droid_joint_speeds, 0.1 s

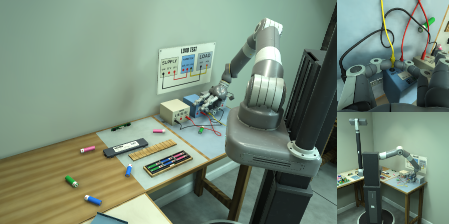R joints 94 63 20 81 -13 69 -155, 255 -510 32, 34 40 -85, 55 65 52, 4, tips 0 -15 158, 30 111 168, 0 12 161, -30 114 166. Torso joints 835. Base. Camera 217 895 753, 17 -87 -47, -97 -23 6

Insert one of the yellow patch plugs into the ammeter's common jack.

[0.00, 0.00, 0.00, 0.00, 0.00, 0.00, 0.00, 1.00, 0.000, 0.025, -0.013, 0.000, 0.000, 0.000, 0.000, -0.044, -0.030, 0.000, 0.000, 0.000, 0.000, 0.000, 0.000, 0.00]
